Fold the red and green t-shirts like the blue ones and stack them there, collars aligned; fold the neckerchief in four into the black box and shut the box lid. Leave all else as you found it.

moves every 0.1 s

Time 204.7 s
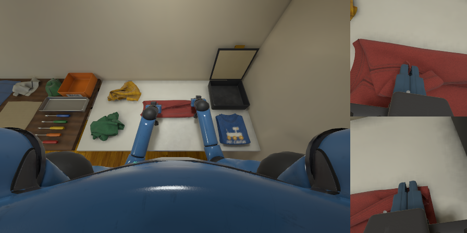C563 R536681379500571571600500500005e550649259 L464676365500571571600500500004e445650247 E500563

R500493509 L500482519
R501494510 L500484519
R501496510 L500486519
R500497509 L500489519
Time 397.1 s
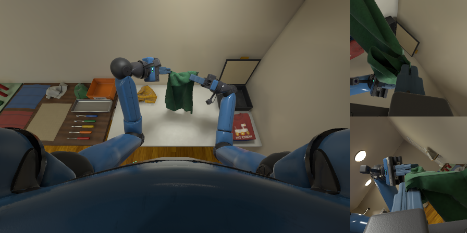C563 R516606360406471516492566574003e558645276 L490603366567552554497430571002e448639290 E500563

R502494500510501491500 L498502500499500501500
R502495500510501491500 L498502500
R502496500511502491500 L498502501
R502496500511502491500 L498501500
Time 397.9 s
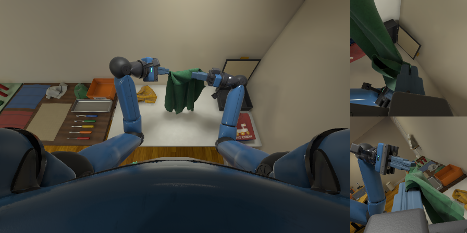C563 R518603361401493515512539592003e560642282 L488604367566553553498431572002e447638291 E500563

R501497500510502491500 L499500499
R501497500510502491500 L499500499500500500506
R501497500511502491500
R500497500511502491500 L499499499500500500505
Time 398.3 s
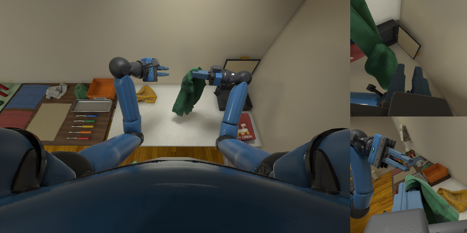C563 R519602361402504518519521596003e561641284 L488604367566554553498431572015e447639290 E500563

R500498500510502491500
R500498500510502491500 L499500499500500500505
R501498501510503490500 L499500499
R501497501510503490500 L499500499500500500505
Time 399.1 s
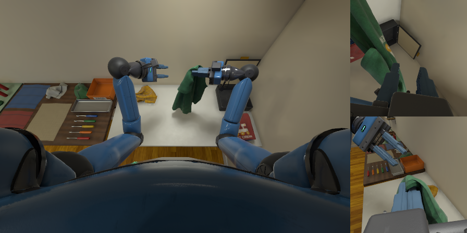C563 R519600362407523529526488596003e561640287 L487604366566554553498431572030e446639290 E500563

hold
hold
hold
hold
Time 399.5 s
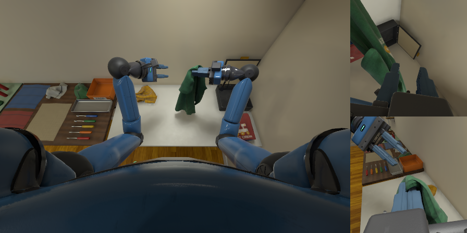C563 R519600362407523529527487595003e561640287 L487604366566554553498431573030e446639290 E500563

R501499500504501496500 L498500499
R501498500508502492500 L496500498501500500503
R500497501509503491500 L495500497
R500497501509503491500 L495499497
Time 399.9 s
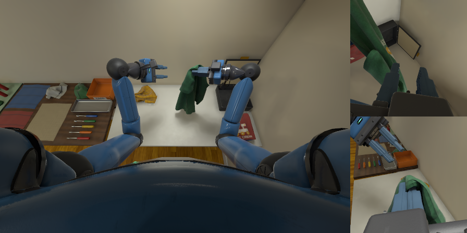C563 R519599362410529534528476593003e561640287 L486604365566553553498431572030e446639289 E500563

R501497500509503491500 L495499497
R501497501509504491500 L494500497500500500504
R501497501509504491500 L492500497
R501497500508503491500 L491500497
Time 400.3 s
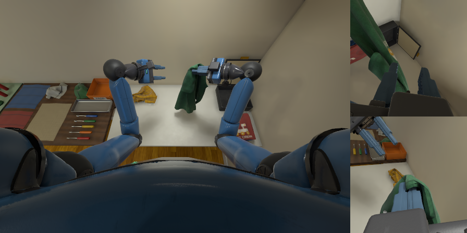C563 R520598362417535543528460587003e560640288 L483604364566553553498430572035e444639289 E500563

R502497500508504491500 L491500496
R502497501508504492500 L491499495
R501496501507504492500 L490499496
R502496501507504491500 L490500496500500500504
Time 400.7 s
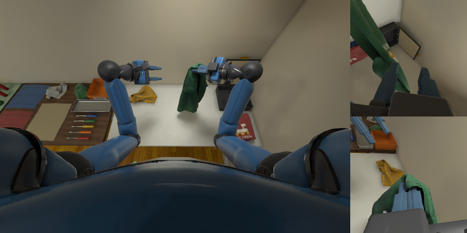C563 R520597363425540552527446580003e558640288 L479604363566553554498431572035e442640288 E500563

R502497502507504491500 L490500495
R502497501507504492500 L489500495499500500505
R502496501507504492500 L489500495
R502496501507504492500 L490499495500500500506
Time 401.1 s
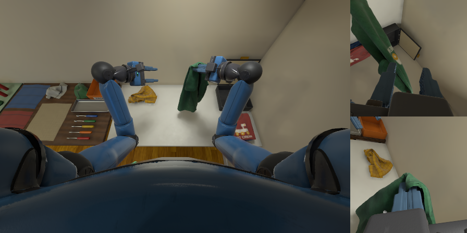C563 R521596363434543561524435572003e556640288 L474604361566553553498431572040e440640287 E500563

R502496501506505492500 L491499495
R502496502506505493500 L491500495
R502496502506504493500 L491500495
R503496501506505492500 L490500495500500500504
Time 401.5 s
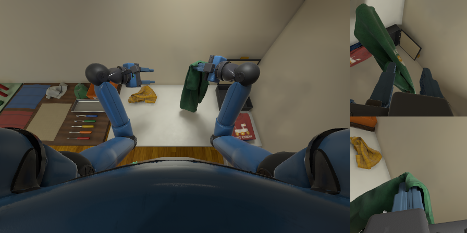C563 R522594364443544569520426564003e554640288 L470604358566553553498431572041e438641286 E500563

R504494502507507490500 L489499494
R504494503508508488500 L488500492
R504493503509509488500 L489503490502500501500
R504493503508510488500 L491507489503501502500
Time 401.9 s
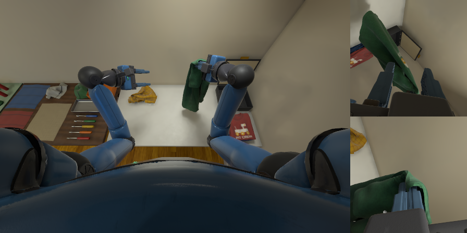C563 R524592366460544580514416552003e550640288 L465604355565553554498430571045e436642283 E500563

R505493502507510489500 L492512489505502502500
R505493502506509490500 L492516488508503503500
R505494503506508491500 L493520487510503505500
R504494503505508492500 L493523488511503505500
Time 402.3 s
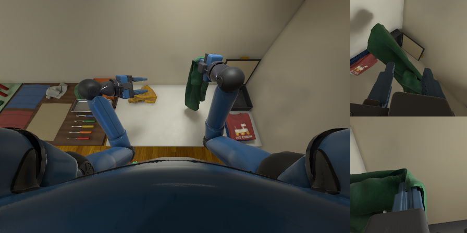C563 R526589367478540589507410542003e545640287 L461611350565550557504423563045e437646271 E500563

R504495502504508493500 L494524488511504505500
R503496502504508494500 L494524489511504505500
R502497502503507495500 L495522490511503505500
R502497501502506495500 L496519492509503504500
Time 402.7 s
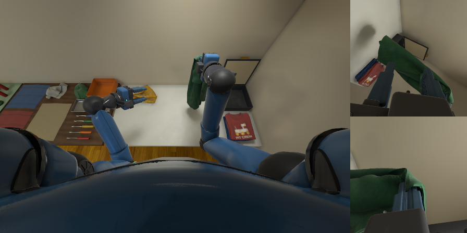C563 R528587368492537593503407537003e541640286 L459622345565545562514414548045e442650254 E500563

R502497500502505496500 L497514494506502503500
R501498500502504497500 L498509496504501502500
R500500501501503498500 L500504498502501501500
R500500500
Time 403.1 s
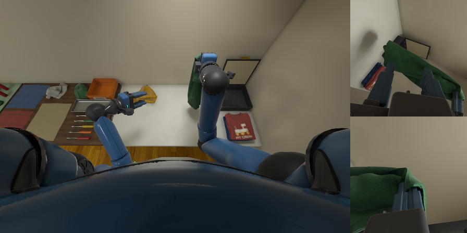C563 R528587368500535594500406535003e538640285 L458626343565543563518411542045e444650248 E500563

hold
hold
hold
hold
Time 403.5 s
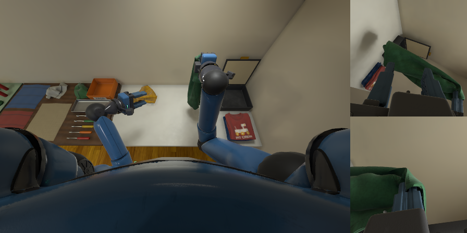C563 R528587368500535594500406535003e538640285 L458626343565543563518411542045e444650248 E500563

hold
hold
hold
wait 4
R500497500 L500497500
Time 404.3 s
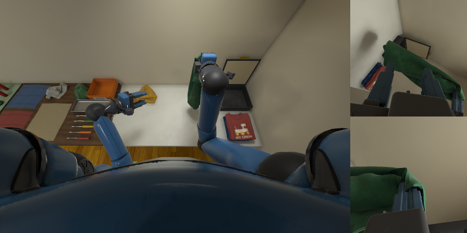C563 R528586368500535594500406535003e538640285 L458626343565543563518411542045e444650248 E500563

R500490500e501491501 L500490500e500491501
R500482500e501482500 L500482500e500482500
R500476499e500477502 L500476500e500478501
R500474499e499477504 L500475499e499479503
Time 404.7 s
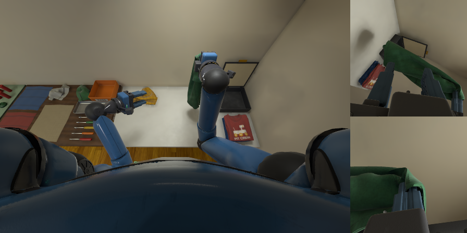C563 R528585368500535594500406535003e538641286 L458625343565543563518411542045e443651249 E500563

R500476499e500478503 L500476499e499479502
R500479500e501480500 L500480500e500480500
R500481500e501481499 L500481500e500480499
R500481500e501481499 L500481500e500480499
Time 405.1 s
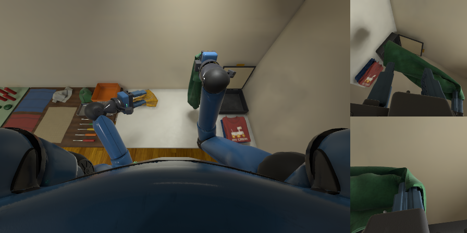C563 R528585368500535594500406535003e538640287 L458624343565543563518411542045e443651249 E500563

R500484500e502483495 L500484499e501480496
R500491500e503489493 L500492499e502485495
hold
hold
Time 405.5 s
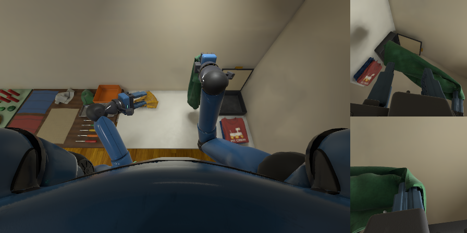C563 R528587368500535594500406535003e538640285 L458627343565543563518411542045e444650248 E500563

R500499500
hold
hold
hold
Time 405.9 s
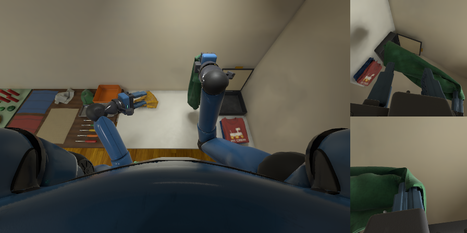C563 R528587368500535594500406535003e538640285 L458626343565543563518411542045e444650247 E500563

hold
hold
R500500502 L500499500
R500502504499500500500
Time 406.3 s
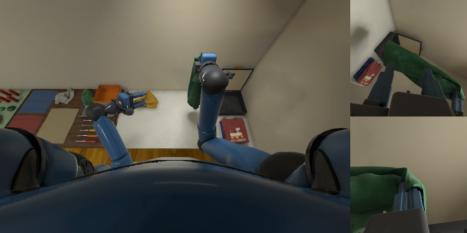C563 R528587369500535594500406535003e538640285 L458626343565543563518411542045e444650248 E500563

R499504507498500500500
R499506510497500500500
R499507513496500500500
R498508515495499500500
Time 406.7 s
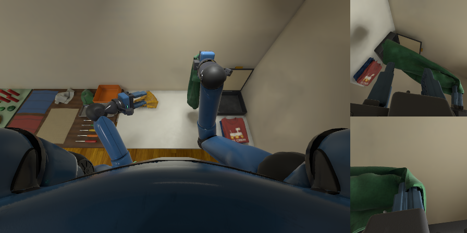C563 R528590374500540592500408540003e538639288 L458626343565543563518411542045e444650248 E500563

R498510517494500500500
R498511519494500500500
R498511520494500500500
R498512520493500500500
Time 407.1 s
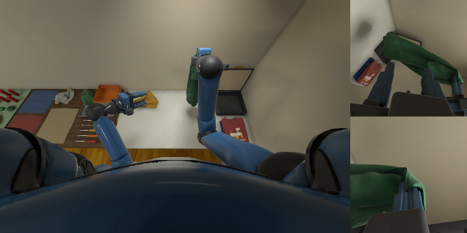C563 R527595383500549587500413549003e538636293 L458626343565543563518411542045e444650248 E500563

R498511519493500500500
R498511519493500500500
R499510518493500500500
R499509516492500500500
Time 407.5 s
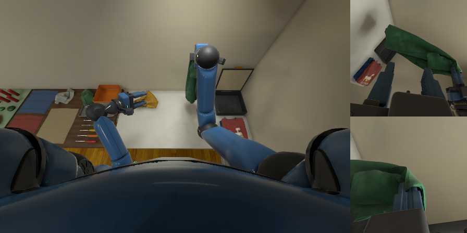C563 R526600391500558581500419558003e538632299 L458626343565543563518411542045e444650248 E500563

R499509514492500500500
R499507513493500500500
R500506512493500500500
R500505510493499500500
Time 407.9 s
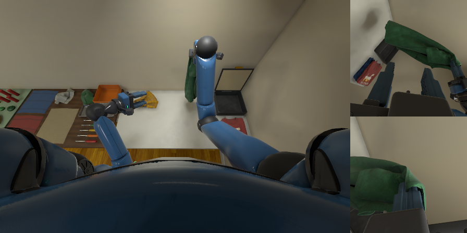C563 R526604397500568574500426568003e538627305 L458626343565543563518411542045e444650248 E500563

R500505509492499500500
R500505509491500500500
R500505510491500500500
R500505509490500500500
